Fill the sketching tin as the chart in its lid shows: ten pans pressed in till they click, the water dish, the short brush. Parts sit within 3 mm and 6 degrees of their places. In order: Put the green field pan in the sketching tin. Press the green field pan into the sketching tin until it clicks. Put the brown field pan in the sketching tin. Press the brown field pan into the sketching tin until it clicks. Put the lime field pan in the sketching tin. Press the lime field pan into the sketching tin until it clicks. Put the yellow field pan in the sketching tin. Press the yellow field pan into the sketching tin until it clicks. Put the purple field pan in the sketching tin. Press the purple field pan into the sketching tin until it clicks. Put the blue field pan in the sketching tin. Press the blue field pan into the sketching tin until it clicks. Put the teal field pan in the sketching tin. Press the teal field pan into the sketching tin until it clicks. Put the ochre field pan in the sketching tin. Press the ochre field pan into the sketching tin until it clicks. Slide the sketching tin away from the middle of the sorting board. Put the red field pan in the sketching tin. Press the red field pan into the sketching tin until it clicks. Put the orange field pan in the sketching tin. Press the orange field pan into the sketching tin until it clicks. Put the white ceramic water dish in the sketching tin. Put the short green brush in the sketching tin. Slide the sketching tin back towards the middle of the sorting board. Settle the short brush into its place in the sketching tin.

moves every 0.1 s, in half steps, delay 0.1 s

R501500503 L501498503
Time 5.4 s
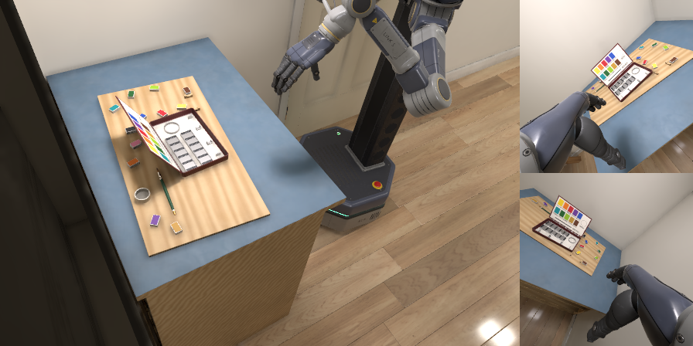C550 R510644554500600500408500460096t515488623i521606624m504606625r487607622l472604602e591635542 L537658459500600500592500540096t515512623i521394624m504394625r487393622l472396602e619655449

Rm500498500
Ri498500500m500481499r500489501l500498501
R502498504i496500500m500456485r500458494l502476507
Ri495500500m502444462r502436467l506446496
Rm502458456r503448447l507438468
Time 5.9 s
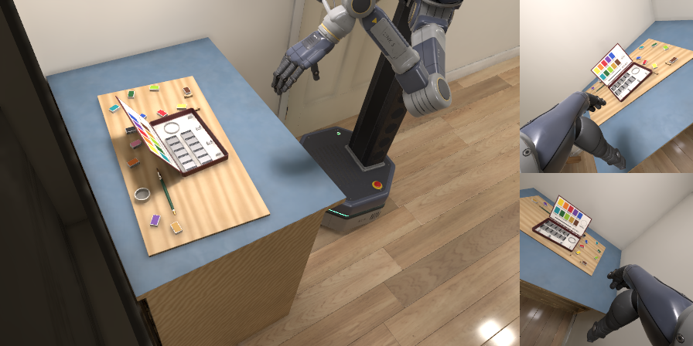C550 R510643554500600500408500460081t515488623i518606624m504562610r488564615l474578609e591635542 L536658459500600500592500540096t515512623i521394624m504394625r487393622l472396602e619655449

Ri498500500m502481468r502475456l504461454
Rl502488462
Rm500499493
Rm500500495r500501495l501501494
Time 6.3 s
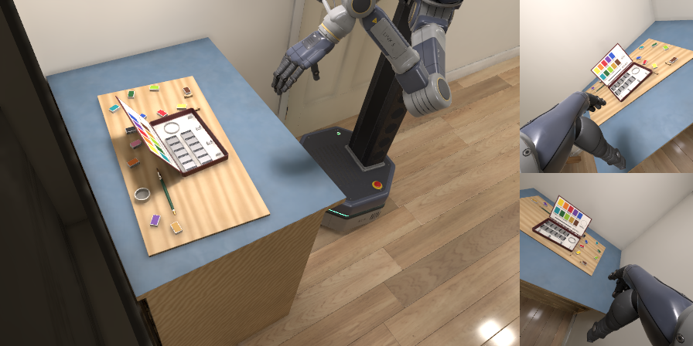C550 R511643554500600500408500460072t515488623i516605624m506543579r490539571l478539563e591635542 L536658459500600500592500540096t515512623i521394624m504394625r487393622l472396602e619655449

Rr500500498l500500498 B503502504
Rr500500498 B510506513
Rr500500498 B519512525
Rr500500498 B528518538
